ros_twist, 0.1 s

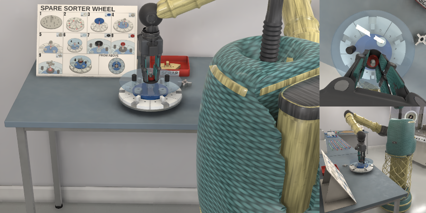R 732 -158 116, 0 0 -100, -41 -91 0, 29. Base. Camera -723 932 958, 69 -54 -47, -61 -79 2

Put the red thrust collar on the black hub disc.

twist: {linear: {x: -0.003, y: 0.000, z: -0.006}, angular: {x: 0.00, y: 0.00, z: 0.00}}
gripper: {position: 0.047}
cmd_vel: {linear: {x: 0.000, y: 0.000}, angular: {z: 0.00}}
